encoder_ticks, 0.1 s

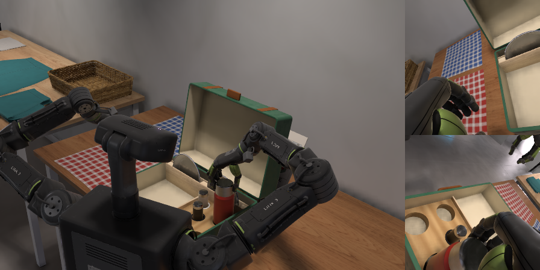R joints 124 36 -115 93 -32 62 122, 439 -75 173, -1 1 -100, -15 99 1, 48, tips 15 15 124, 22 78 125, 4 78 126, -13 70 122, -28 72 109. L joints 138 77 -101 119 92 -89 42, 398 330 244, -1 0 -100, -100 -1 1, 31, tips 15 -24 124, 21 -69 126, 4 -70 125, -12 -71 122, -28 -72 109. Torso joints 286. Base. Camera -748 -580 1021, 80 39 -46, 45 -89 1
3454,2458,738,3108,1679,2758,3437,48,15,15,124,22,78,125,4,78,126,-13,70,122,-28,72,109,3613,2922,900,3402,3092,1036,2529,31,15,-24,124,21,-69,126,4,-70,125,-12,-71,122,-28,-72,109,286,0,0,2048

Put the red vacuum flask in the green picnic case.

3450,2460,736,3113,1676,2752,3436,34,17,46,116,21,59,121,4,65,123,-13,70,122,-27,72,109,3613,2922,900,3402,3092,1035,2529,31,15,-23,124,21,-70,126,4,-70,125,-12,-71,122,-28,-72,110,286,0,0,2048
